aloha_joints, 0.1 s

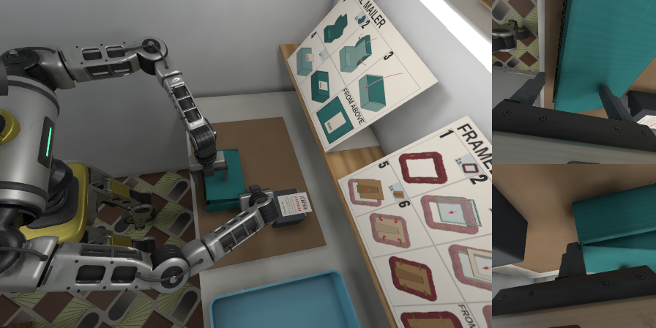R joints 57 17 -53 46 86 -73 -74, 577 -86 74, 2 59 -80, -100 4 1, 0. L joints 86 15 -106 88 87 -60 -21, 448 -23 110, 5 -21 -98, 99 -8 7, 93. Torso joints 451. Base. Camera 408 -361 865, 21 43 -88, 96 -26 10
[1.508, 0.258, -1.857, 1.532, 1.526, -1.048, -0.373, 0.84, 1.003, 0.299, -0.933, 0.803, 1.499, -1.274, -1.294, 0.00, 0.451, 0.000, 0.000, 0.000]

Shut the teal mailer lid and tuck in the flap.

[1.474, 0.254, -1.859, 1.511, 1.543, -1.045, -0.396, 0.87, 1.002, 0.300, -0.932, 0.806, 1.499, -1.273, -1.293, 0.00, 0.451, 0.000, 0.000, 0.000]
